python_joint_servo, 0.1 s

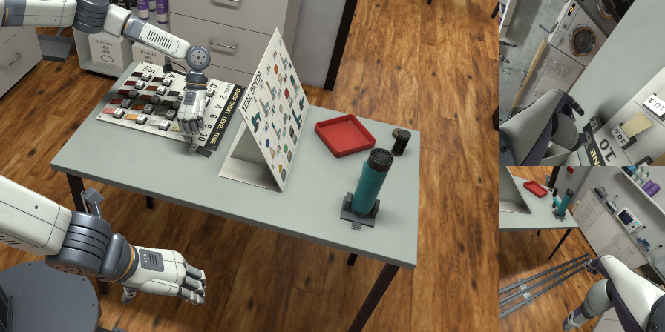R joints -4 141 -35 125 -22 1 151, 418 -450 1087, 0 0 -100, 100 0 0, 96, tips 15 -12 123, 21 106 124, 4 106 125, -13 107 122, -28 104 102. L joints 67 32 -87 57 120 -71 -119, 593 164 859, 21 -15 -97, 60 80 0, 20, tips 15 -22 124, 15 -72 126, 6 -43 74, -10 -40 66, -21 -39 60. Torso joints 770. Base. Camera 388 -856 1827, 25 64 -72, 96 -27 9
right.servo_j([-0.077, 2.464, -0.608, 2.175, -0.377, 0.022, 2.642])
right.gripper.move(0.096)
right.move_thumb(0.015, -0.012, 0.123)
right.move_index(0.021, 0.106, 0.124)
right.move_middle(0.004, 0.106, 0.125)
right.move_ring(-0.013, 0.107, 0.122)
right.move_little(-0.028, 0.104, 0.102)
left.servo_j([1.170, 0.553, -1.513, 0.990, 2.095, -1.234, -2.080])
left.gripper.move(0.020)
left.move_thumb(0.015, -0.022, 0.124)
left.move_index(0.015, -0.072, 0.126)
left.move_middle(0.006, -0.043, 0.074)
left.move_ring(-0.010, -0.040, 0.066)
left.move_little(-0.021, -0.039, 0.060)
torso.move(0.770)
base.move(0.000, 0.000, 0.000)

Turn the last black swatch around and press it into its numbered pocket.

left.servo_j([1.154, 0.539, -1.511, 0.972, 2.089, -1.224, -2.090])
left.move_index(0.015, -0.071, 0.125)
